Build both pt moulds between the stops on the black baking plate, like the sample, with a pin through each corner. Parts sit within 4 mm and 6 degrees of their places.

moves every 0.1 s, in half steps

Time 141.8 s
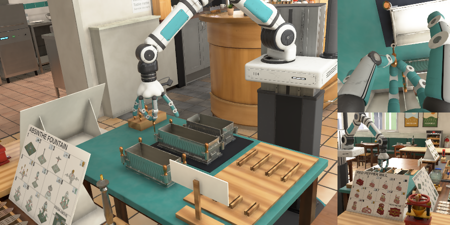C521 R475626571499600497472497404007t500490645i590471645m507510646r493510646l411471645e554507605

R503508502
R502508501
R503510499
R503510499
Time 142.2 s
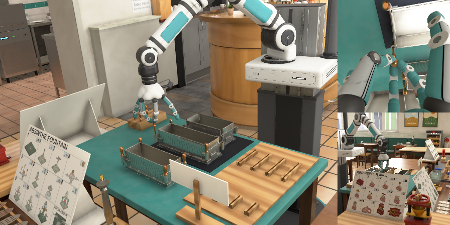C521 R475629571499600497472497404007t500490645i590471645m507510646r493509645l411471645e553508604

R503508499m485483485r514482485
R503506499
R502508501
R502510501
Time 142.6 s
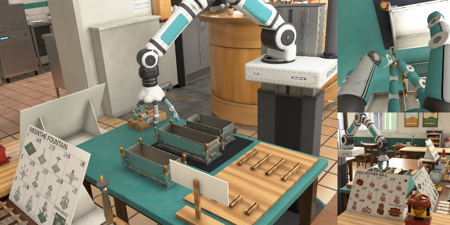C521 R475631571499600497472497404007t500490645i590471645m507510646r493510646l411471645e553509604

R502510501
R502508501
R502508501
R502508501
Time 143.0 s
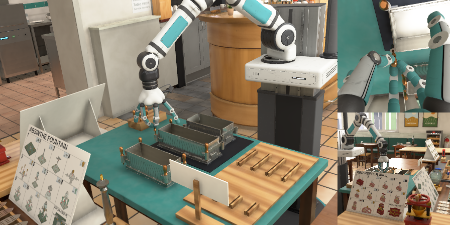C521 R475634571499600497472497404007t500490645i590471645m507510646r493510646l411471645e552510603

R503510502
R502510504
R502508504
R503508502
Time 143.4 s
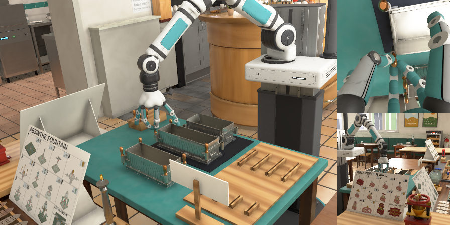C521 R475636571499600497472497404007t500490645i590471645m507510646r493510646l411471645e551511603

R503510502
R501506503
Rt500522484m486482484r514481483
R502498501
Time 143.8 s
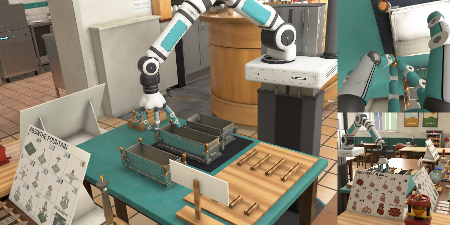C521 R475638572499600497472497404007t500490645i590471645m507510646r493510646l411471645e550512603

hold
Rt500521485m487483486r514483485
Rt500511494m493491494r507491494
R502496501t500500499m499500500r500499500
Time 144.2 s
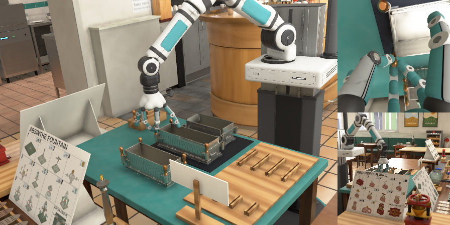C521 R476638571499600497472497404007t500490645i590471645m507510645r493510646l411471645e550512603

Rt500499500m500501500r500501500
Rr500501499
Rt500500499m500501499r500501499
Rt500499499m501501499
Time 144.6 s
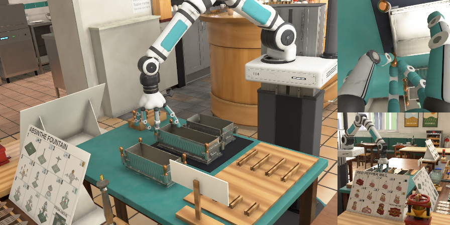C521 R476638571499600497472497404012t500487646i590471645m508512646r491511646l411471645e550512603

Rt500497499m502503499r498502499
Rr498502500
Rt500498500i503499499m501501500r499502500l497499499
Rt500497501i513496492m501501501r499502501l488496493
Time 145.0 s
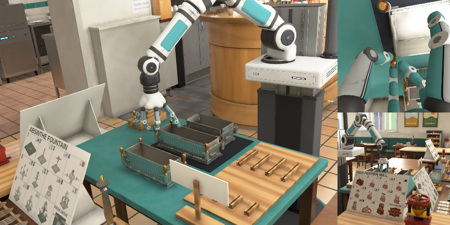C521 R476638571499600497472497404017t500484645i590471645m509514645r490513645l410471645e550512603

R502486501t500497501i513496492m502502501r499503501l487496492
R502470501t500497501i512496492m502502501r498503501l485495489
R501458506i512496491l488496492
R500450512500496500500i510497492l492497494
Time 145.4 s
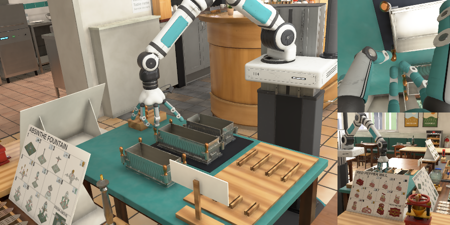C521 R475632572499600497472497404023t500481646i606466635m511516646r489516646l394466634e552509604

R495462539502488501500l495498496
R485482578502476501500t500499500i503499497l497499497
R477498608501466498500
R472504624503462499500i501499499
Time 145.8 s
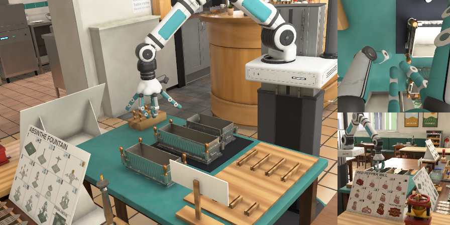C521 R472627587499600498489498401024t500480646i611464631m511516646r488516646l388464630e553506611

R472508631502460501500i503499497l499500499
R471510633502458501500i503499497
R473510630503458499500i501500499
R475510623503460499500i501499499
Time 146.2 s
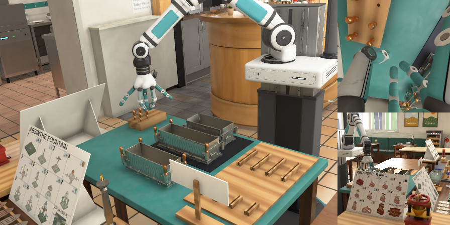C521 R466630616500600499521499402024t500480646i612464630m511516646r488516646l388464629e549508624

R480506596502470501500
R490502557502482501500i502499498
R497498524503492502500i501500499
R502498508
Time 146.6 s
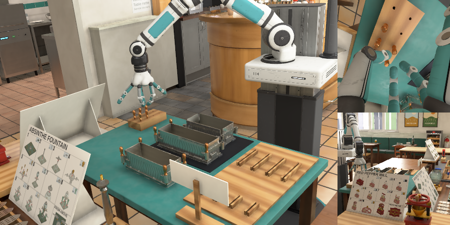C521 R462631631500600500536500407024t500480646i613463629m511516646r488516646l388464629e546511630

hold
R503498499500500500500
hold
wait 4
R506498499
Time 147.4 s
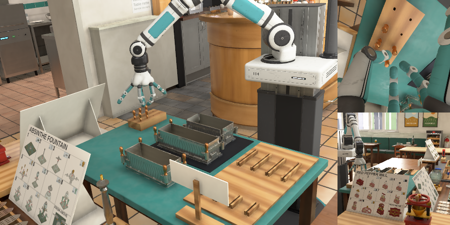C521 R462631631500600500536500407024t500480646i613463629m511516646r488516646l388464629e546511630

hold
R503496499
hold
R502500501
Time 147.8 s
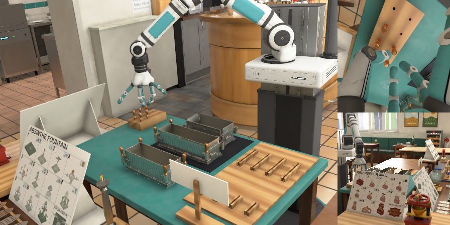C521 R462631631500600500536500407024t500480646i613463629m511516646r488516646l388464629e547511630

R503512502
R505524503
R506530501
R504528500t500501500m500499500r501499500
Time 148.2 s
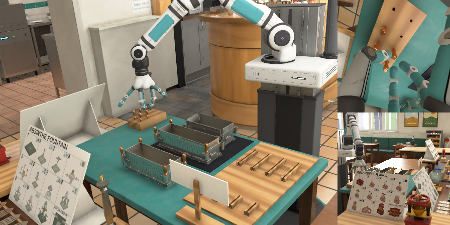C521 R463636631500600500536500407024t500480646i613463629m511516646r488516646l388464629e545513630

R503522499t500504500m498497500r503496500
R502518501
R502512501t500504500m498497500r503496500
R502504501t500504500m498497500r503496500
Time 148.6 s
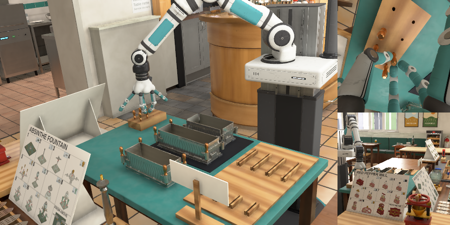C521 R463641631500600500536500407017t500483646i613463629m510514646r490513647l388464629e543515630

R504500500t500504500m498497500r503496500
Rt500504500m497496500r503496500
Rr501499499
Rt500501500m500499500r501498499
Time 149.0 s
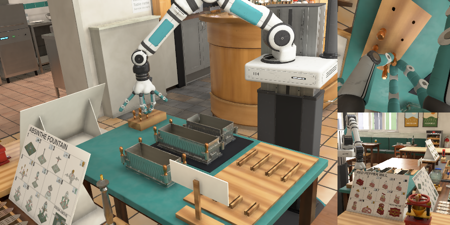C521 R463641631500600500536500407010t500487647i613463629m508511647r492510648l388464629e543515630

R503496499t500511493i497501503m494492494r507490493l502501502
R503486499t500520486i494502505m489486488r512483487l504501504
R503466499t500519487i494502505m490486489r511485488l506502505
R506430499i494502505r511485489l506502505
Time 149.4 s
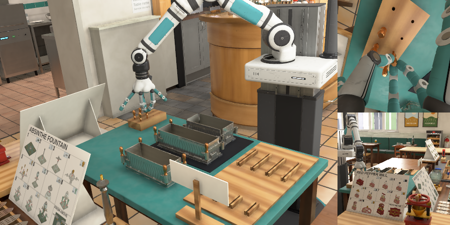C521 R463639631500600500536500407007t500489646i609465633m507510646r493509646l390464631e544513630

R514402490i494502505l506502505
R533392466t500519487i494502505m489485489r512484488l506502505
R553404441t500521486i494502504m489484488r513483487l506502504
R570438421t500523483i494502504m487482485r514481484l506502504
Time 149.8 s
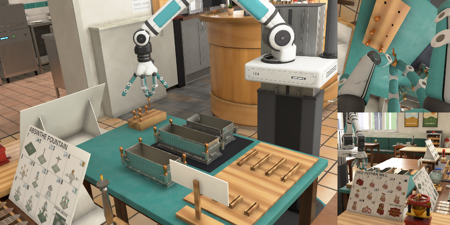C521 R469616624499600500536500407007t500489646i601467639m507510646r493509647l398467638e557500627

R580472409t500524482m486481484r515480483l507502504
R584490406i495502503l507502504
R585496405l507502504
R585498405l507502503
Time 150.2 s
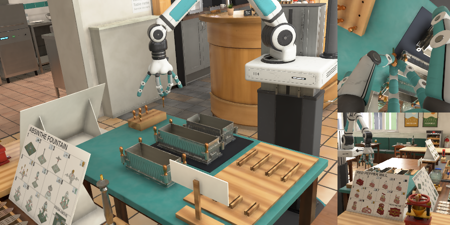C521 R487613603499600500536501407007t500489645i595469642m507510646r493509646l406469643e570492619

R584498406i497501502
R584498406
R584498406
R584498406
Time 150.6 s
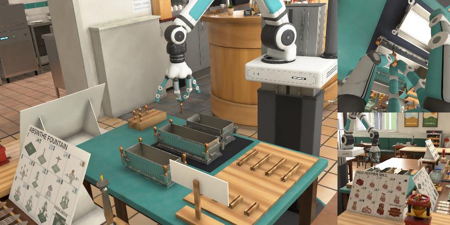C521 R506613581499600501536501407007t500489645i593470644m507510646r493509646l411471645e580488614

R584500406i500500499
R584500406
R584498406
R582498407i497501501
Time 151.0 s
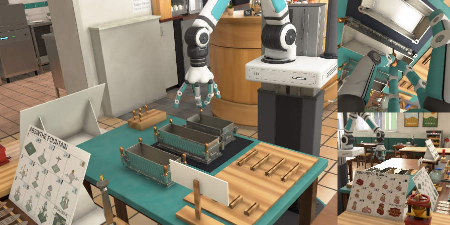C521 R525613560499600501536501407007t500489645i592470644m507510646r493509646l411471645e587486608

R578504412
R563522429
R543538449
R523540474
